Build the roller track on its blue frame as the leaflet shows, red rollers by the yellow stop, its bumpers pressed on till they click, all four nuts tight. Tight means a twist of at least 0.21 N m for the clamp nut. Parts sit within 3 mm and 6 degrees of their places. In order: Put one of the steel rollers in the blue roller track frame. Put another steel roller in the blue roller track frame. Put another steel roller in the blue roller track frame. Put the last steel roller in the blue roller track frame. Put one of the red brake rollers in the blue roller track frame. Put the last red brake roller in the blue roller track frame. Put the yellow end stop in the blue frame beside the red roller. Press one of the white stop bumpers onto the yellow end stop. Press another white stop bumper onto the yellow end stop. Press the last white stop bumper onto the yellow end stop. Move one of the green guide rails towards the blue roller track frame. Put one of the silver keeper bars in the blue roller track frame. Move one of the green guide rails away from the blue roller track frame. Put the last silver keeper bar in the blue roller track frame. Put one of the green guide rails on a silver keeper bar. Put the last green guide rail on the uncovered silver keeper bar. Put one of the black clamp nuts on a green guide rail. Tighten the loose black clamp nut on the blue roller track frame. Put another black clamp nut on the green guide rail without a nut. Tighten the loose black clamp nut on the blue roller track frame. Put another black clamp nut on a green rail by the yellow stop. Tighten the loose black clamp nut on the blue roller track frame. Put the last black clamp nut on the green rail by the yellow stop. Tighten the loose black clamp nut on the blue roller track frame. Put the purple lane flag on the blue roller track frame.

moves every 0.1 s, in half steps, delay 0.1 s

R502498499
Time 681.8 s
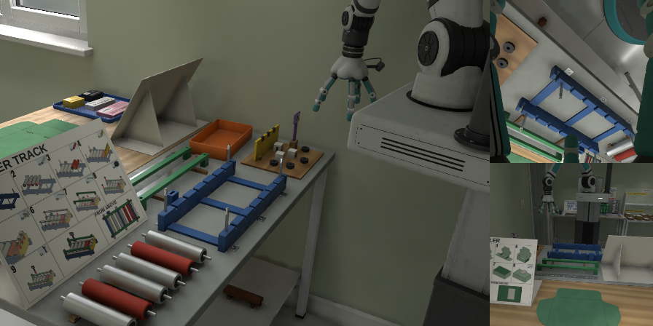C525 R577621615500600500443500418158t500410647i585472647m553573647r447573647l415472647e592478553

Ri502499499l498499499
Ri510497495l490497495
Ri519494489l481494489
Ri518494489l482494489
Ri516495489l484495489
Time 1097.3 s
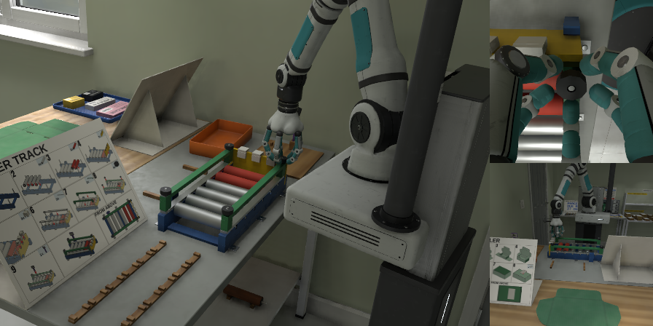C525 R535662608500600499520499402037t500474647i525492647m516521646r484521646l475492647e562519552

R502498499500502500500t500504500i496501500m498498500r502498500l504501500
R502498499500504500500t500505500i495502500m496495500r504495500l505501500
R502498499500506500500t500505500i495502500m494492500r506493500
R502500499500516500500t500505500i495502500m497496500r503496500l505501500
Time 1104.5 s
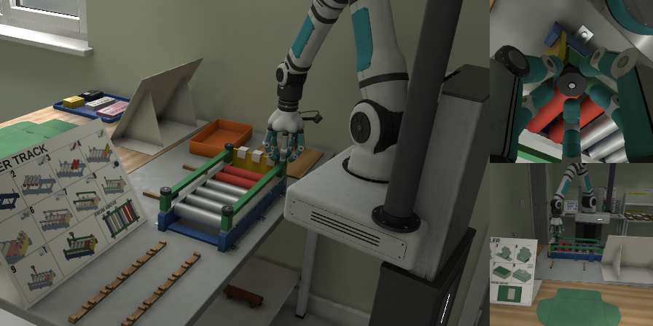C525 R535661608500600499444499417036t500474647i525492646m516521646r485521647l475492647e562518551

R502498499501394502500
R502502499501412502500
R502506499500440500500
R502504499500466500500
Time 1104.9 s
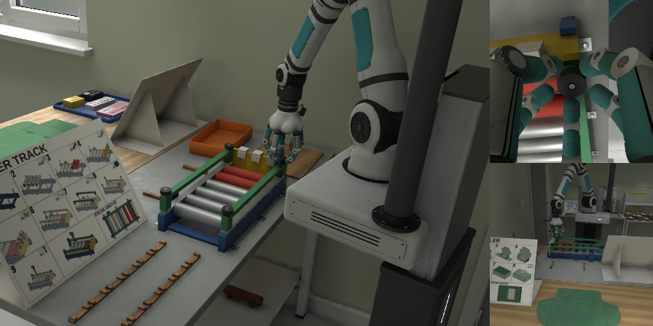C525 R535662608500600500510500401036t500474647i525492646m516521646r485521647l475492647e562519551

hold
hold
Rr500499500l501500500
R502500499t500504500i497501500m498498500r502496500l504501500
R502500499500502500500t500505500i496501500m496495500r503495500l505502500
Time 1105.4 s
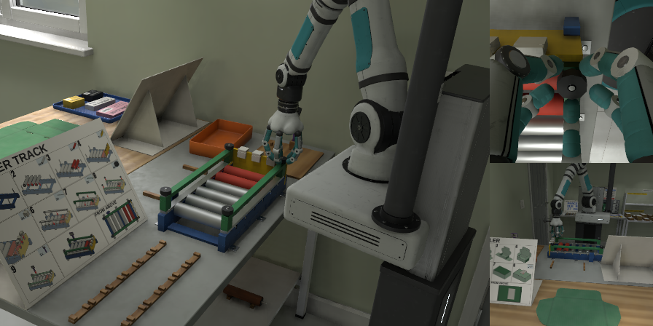C525 R535662608500600500520500402036t500474647i525492646m516521646r485521647l475492647e562519552

R502498499500508500500t500505500i496501500m495493500r503495500l505502500
R502498499500518500500t500505500i496501500m498496500r504495500l505502500
R502498499500550500500t500505500i496501500m501500500l502501499
R503500500500586500500t500500499i495501500m500501500r501499499l501500499
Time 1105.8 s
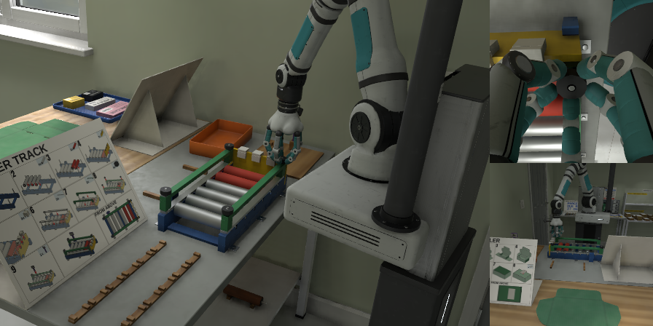C525 R535662608500600500513500401026t500479647i521493646m513517647r488517647l479494647e562519552

R503500500500602500500t500510495i487504493m489487492r509486491l516504492
R502500499500606500500t500520488i474509482m480475481r517475480l529508482
R502498499500606500500t500526483i467511473m477470472r522468471l535511473
R502498499500606500500i468511475m477472474r521469472l533512474
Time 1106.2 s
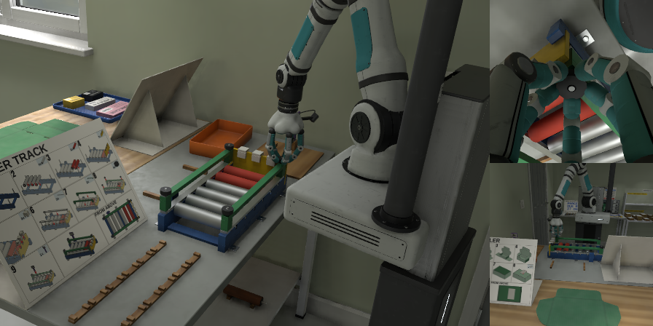C525 R536662608500600500447500415023t500481646i518494646m513515646r489516647l482493646e562519552

R502496499500606500500t500524484i469510476m478473475r521470473l532513475
R502496499500606500500m477473475
R500496500500606500500i469510475m477473474r521470472
R500496500499606498500
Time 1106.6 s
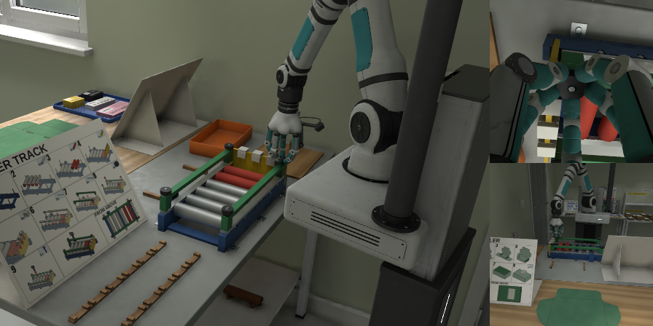C525 R536662608500600500403500478022t500482646i518495646m513515646r489516647l483493646e562519552

R500496500499606498500
R500496500500606500500t500524484i468510475r521469472l532514475
R500496500502606499500
R501496502500606500500
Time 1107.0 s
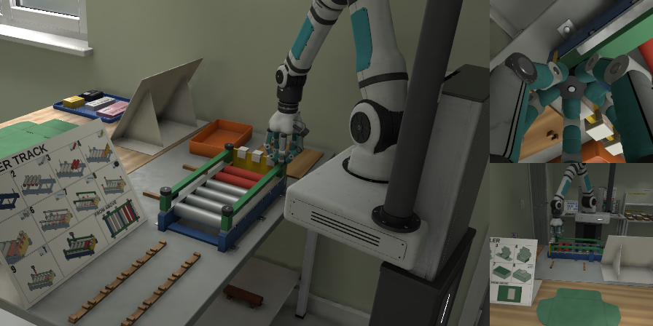C525 R536662608500600499411501545022t500482646i518495646m513515646r489516646l483493646e562519552

R501496502500606500500
R501496502500606500500
R501496502500606500500
R501496502500606500500m476474474l532515475
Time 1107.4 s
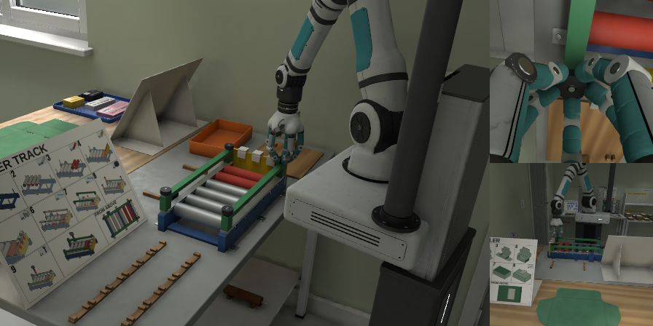C525 R536662608500600499468501595022t500482646i518495646m513515646r489516647l483493646e562519552

R501496502500606500500
R501496502500606500500
R503496500500606500500
R503496500500606500500
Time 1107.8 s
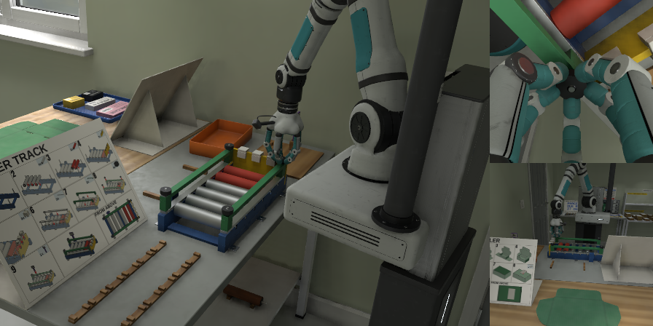C525 R535663608500600499545501590022t500482646i518495646m513515646r489516647l482494646e562519552

R503496500502606499500
R503496500502606499500i468509475m475474474r520469472l531516475
R503496500500606500500
R503496500500606500500
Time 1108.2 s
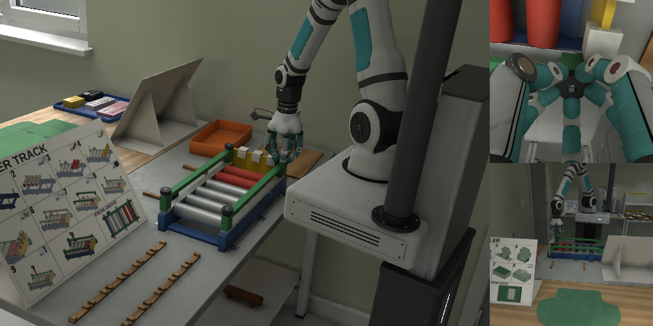C525 R535663608501600500597499522022t500482646i518495646m513515646r489516647l482494646e561519552

R503496500500606500500
R503494500500606500500
R504494499502606499500
R502496499502578499500
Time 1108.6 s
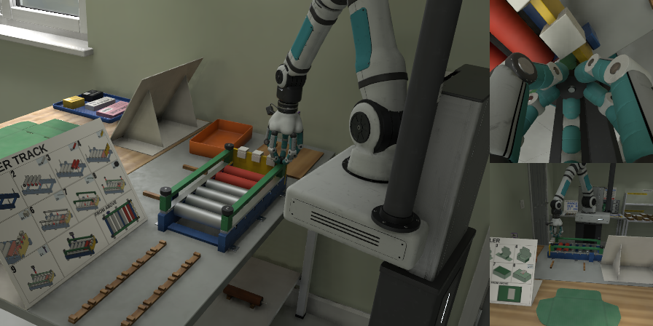C525 R535663608500600499585499447022t500482646i518495645m512515646r489516647l482494646e562519552

R502494499500536500500
hold
Rt500522486i471508478m476476477r519471475l529516478
Rt500523485i470508477m476475475r520470473l530517476
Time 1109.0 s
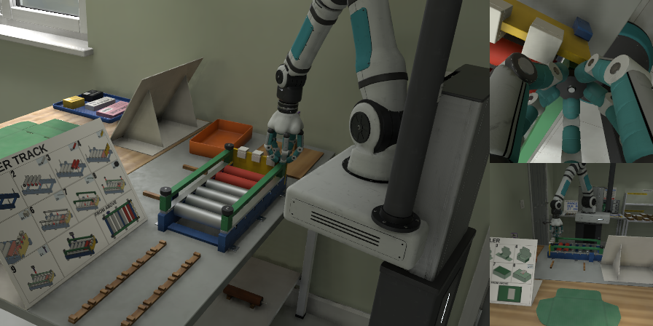C525 R535663608500600499561499421022t500482646i518495645m512515646r489516647l482494646e562519552

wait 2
R503492498
R503490498
Rt500524484i468508475m475474473r521468470l531518474
hold
Rr521469471
Rt500518489i475506483m481479482r517475480l526512482
Rt500507497i491502495m492493495r506491495l509505495
R503488498500498500500t500499500i501500500m500501500r500500501l500501500
R502486499500494500500r500501500l499500500
R502486499502488499500t500500499m500500499r500500499
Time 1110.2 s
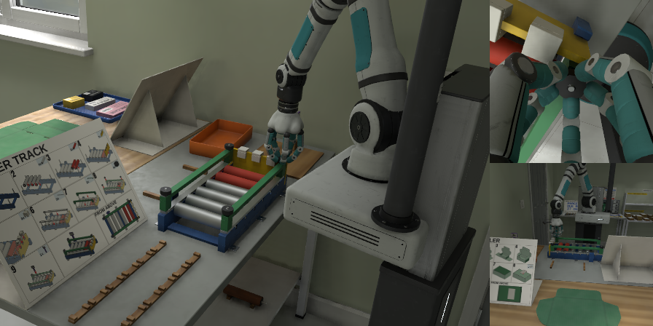C525 R536662608500600499561499421024t500480647i519494646m513516647r488516648l481493647e562519552

R502492499502476499500t500500499i500500499m500500499r500500498l500501499
R500498497500462500500t500497500i503499500m502502500r499502499l498500499
R502500499498434501500t500495501i505498501m503504501r496505500l495499500
R502500499498410501500t500495501i505498501m502504501l495499500
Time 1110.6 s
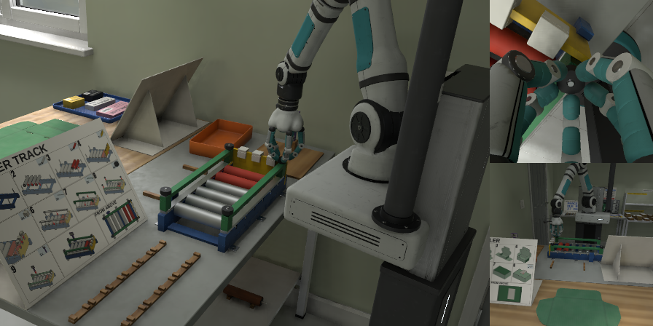C525 R535660608500600500574499433026t500479646i519494645m513516646r488517646l480493646e562518551

R502500499501398502500m501503500
R502498499501394502500t500498500i502499500m501502500
R502498499500394500500
R503498500500394500500t500499500
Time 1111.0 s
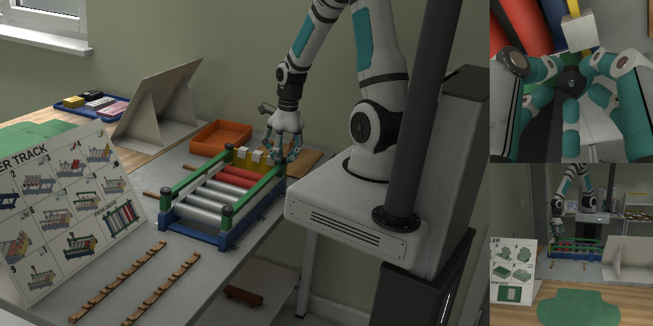C525 R535661608500600500599500489035t500475647i524493646m515520646r484521647l476492646e562518550

R502498499498394501500m500501500
R502498499498396501500
R502500499500396500500
R502500499500394500500
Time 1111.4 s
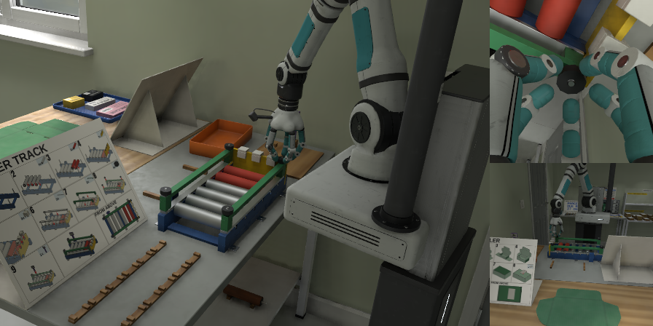C525 R535660608500600499572500569037t500474647i525492646m516521646r484521647l475492646e562518551

R502498499500394500500
R502498499501394502500
R502498499500394503500
R503498500498394501500
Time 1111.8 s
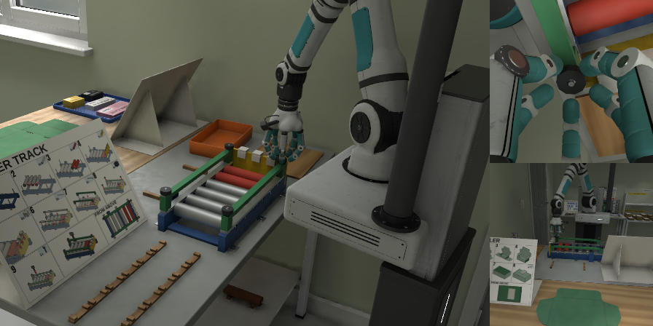C525 R535661608500600500502500600037t500474647i525492646m516522646r484521647l475492646e562518550

R503498500500394500500
R502498499500394500500
R500498497500396500500
R500498500500396500500
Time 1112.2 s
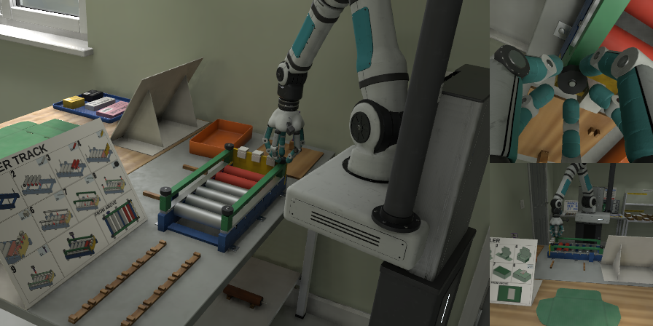C525 R536661608500600499430501572037t500474647i525492646m516522646r484521647l475492646e562518551

R502500499500394500500
R502500499501394502500
R502498499501394502500
R502498499500394500500
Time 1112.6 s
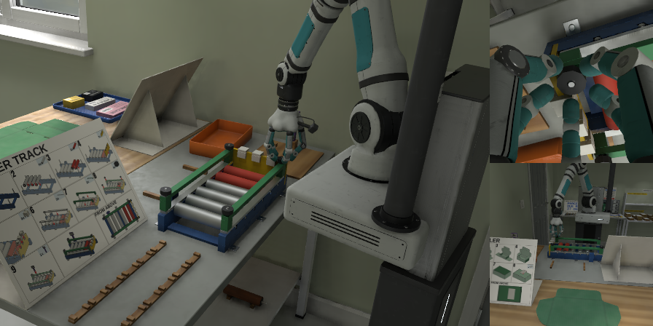C525 R536661608500600499401500512037t500474647i525492646m516522646r484521647l475492646e562518551

R502498499500394500500
R502498499500394500500
R503498500500396500500
R502498499500396500500
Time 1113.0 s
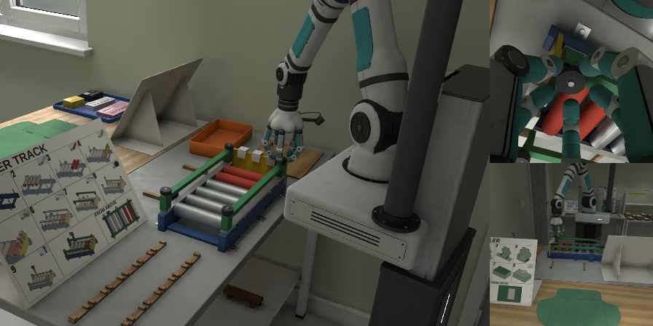C525 R536661608500600500428500430037t500474647i525492646m516522646r484521647l475492646e562518550

R502498499498394501500
R502500499498398501500
R502504499501422502500
R502506499501450502500
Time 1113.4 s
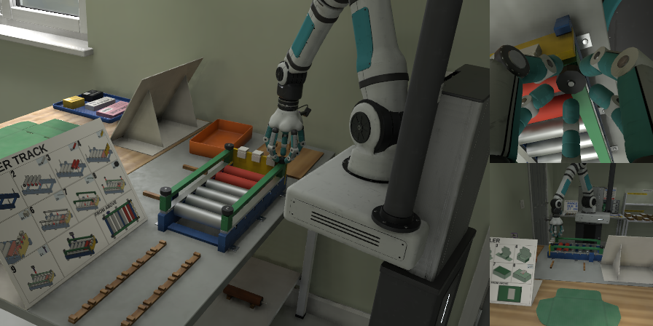C525 R536661608500600499497499400037t500474647i525492646m516522646r484521647l475492646e562518551

R502504499500476500500
hold
hold
hold
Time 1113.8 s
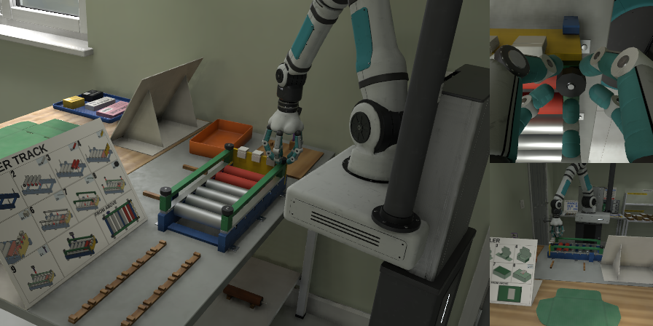C525 R536662608500600499520499402037t500474647i525492646m516522646r484521647l475492646e562519551

hold
hold
R502502499
hold
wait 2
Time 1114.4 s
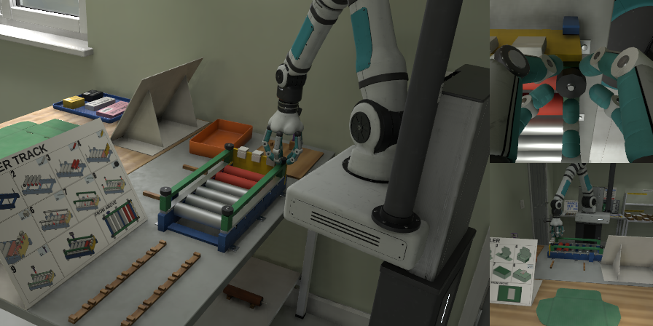C525 R536662608500600499520499402037t500474647i525492646m516522646r484521647l475492646e562519552

Rt500503500i498501500m498498500r502497500l503501500
R503498500500502500500t500505500i496501500m497496500r503496500l504501500
R503498500500508500500t500505500r504496500l504501500
R500498500500518500500t500505500i496501500m497496500r504495500l505501500
R500498500500552500500t500505500i496501500m497496500r504495499l505502500
R502500499500586500500i496501500m497496500r500499499l505502500
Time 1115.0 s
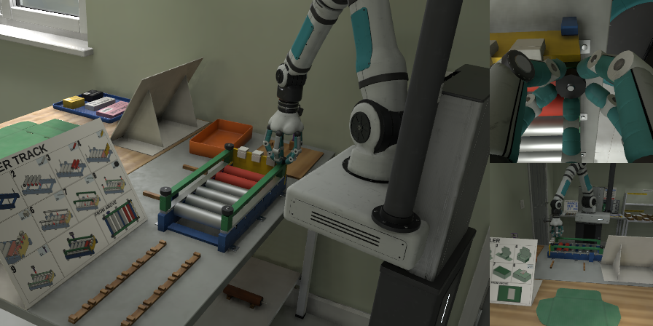C525 R536662608500600499513499401028t500479647i521493646m513518647r487518647l479493647e562519552

R502500499500604500500t500510494i486505492m491488492r509487491l514504492
R502500499500606500500t500520487i473510481m483477480r517475480l528508480
R502500499502606499500t500523485i470511477m480474476r520472477l531509476
R502498499502608499500t500523485i469511476m480474476r520473476l532508476
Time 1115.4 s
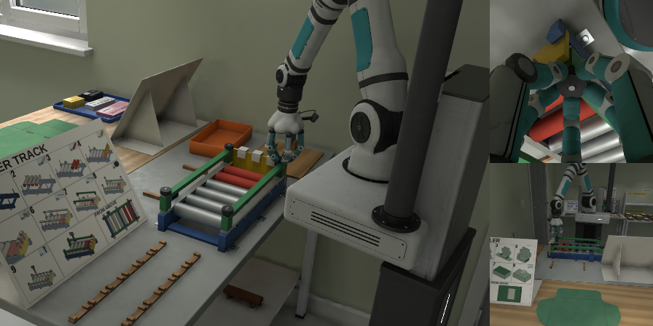C525 R535662608500600499446499416022t500481646i519494646m512515646r488516646l481495646e562519552

R502496499500608500500t500526482i466511472m478471472r522470472l535508472
R502496499500606500500i465511472
R502496499500606500500m477472471r523470471l536508471
R502496499500608500500t500526481
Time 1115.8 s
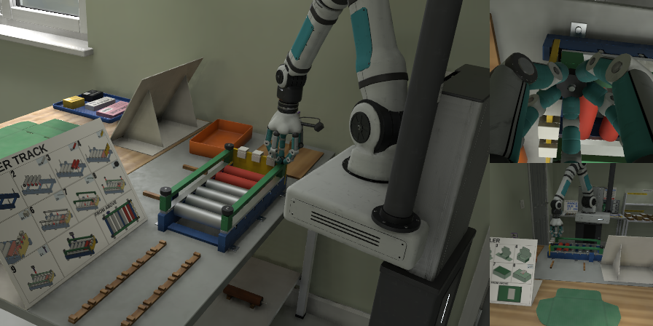C525 R535662608500600500402500479021t500482646i519495645m512515646r489515646l482495646e562519552

R502496499500608500500i465510471m476472471l536507471
R502496499500606500500
R502496499500606500500t500528480i463511469m475471469r524470469l537508469
R502496499500608500500m475470468r524469469l538508468
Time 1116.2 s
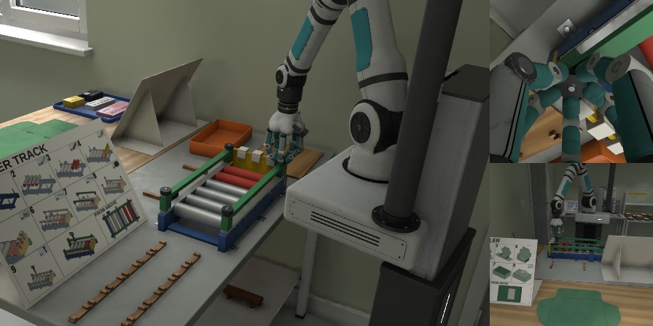C525 R536662608500600500417500555021t500482645i519495645m512515645r489515646l482495646e562519552

R502496499500608500500
R502496499500608500500
R502496499500608500500i462510468
R502496499500606500500
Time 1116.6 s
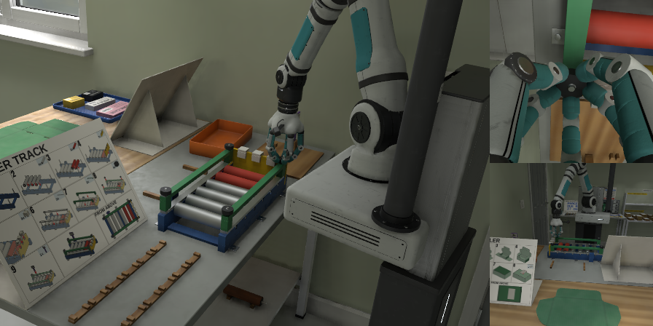C525 R536663608500600500481500598021t500482645i519495645m512515645r489515646l482495646e562519552

R502496499500606500500m474471468r525470469l539507468
R502496499500608500500
R500494500500608500500i463512468r523469470l539504468
R500494500500608500500i463514467m471473467r521468469l539502468
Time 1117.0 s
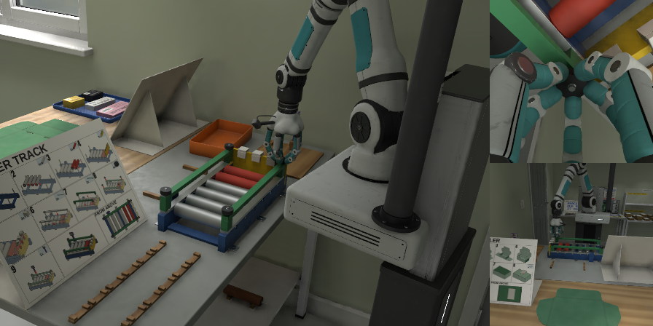C525 R536663608500600499556500583021t500482646i518492645m514513645r492516645l482497645e562519552

R501494502500608500500i463516468m468474467r518467470l539500468
R500494503502610499500
R501494504502610499500i465519468m464477467r513464471l535505471
R502494503500610500500t501528479i465520468r512463470
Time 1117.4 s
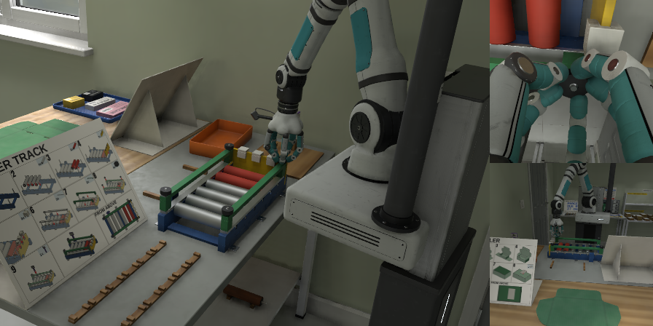C525 R535663607500600499598500518023t500482645i517489645m518510645r497519645l485494644e562519552

R504494499500608500500t501527481i471522471m463481468r510460470l538501470
R506494498502578499500t501526481i475525473m461485469r506458470l541493469
R508492497502536499500t501525482i479527475m461494476r500456470l542484469
Rt502525482i480529476m462504484r495456472l540479471
